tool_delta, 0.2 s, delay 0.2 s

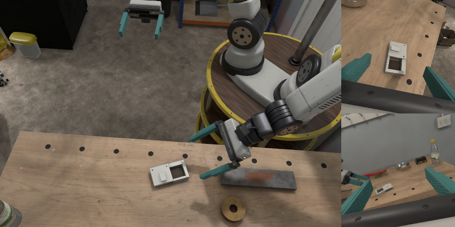R -89 598 723, -13 7 -99, -99 5 13, 110. L 107 728 331, -75 65 -13, -22 -5 98, 110. Camera 846, 2 83 55, 100 -3 0

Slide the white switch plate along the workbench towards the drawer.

R500500500500500500500 L483503535509493498500
